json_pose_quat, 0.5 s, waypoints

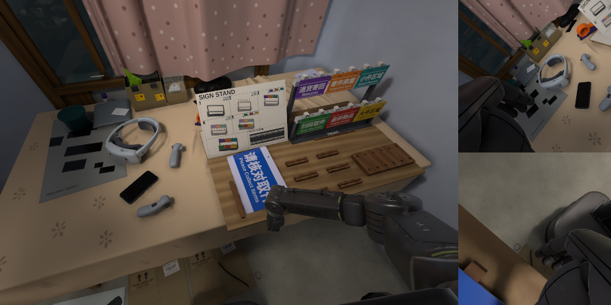R 446 -230 31, 62 2 -79, -77 -17 -61, 81, tips 12 -11 103, 17 89 104, 3 89 105, -11 90 102, -24 88 86. L 266 385 582, 0 0 -100, -100 0 0, 81, tips 13 10 103, 18 -89 104, 3 -90 105, -11 -90 102, -24 -88 86. Base. Head -8 50. Camera 128 -10 821, 64 -9 -77, -14 -99 0
{"right": {"position": [0.446, -0.230, 0.031], "rotation": [0.216, -0.726, 0.605, -0.245], "gripper": 0.081, "thumb": [0.012, -0.011, 0.103], "index": [0.017, 0.089, 0.104], "middle": [0.003, 0.089, 0.105], "ring": [-0.011, 0.090, 0.102], "little": [-0.024, 0.088, 0.086]}, "left": {"position": [0.266, 0.385, 0.582], "rotation": [0.001, 0.707, -0.707, 0.000], "gripper": 0.081, "thumb": [0.013, 0.010, 0.103], "index": [0.018, -0.089, 0.104], "middle": [0.003, -0.090, 0.105], "ring": [-0.011, -0.090, 0.102], "little": [-0.024, -0.088, 0.086]}, "base": [0.000, 0.000, 0.000], "head": [-0.141, 0.873]}

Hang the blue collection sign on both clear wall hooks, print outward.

{"right": {"position": [0.432, -0.233, 0.020], "rotation": [0.214, -0.727, 0.605, -0.244], "thumb": [0.012, -0.010, 0.103], "index": [0.017, 0.089, 0.105]}}
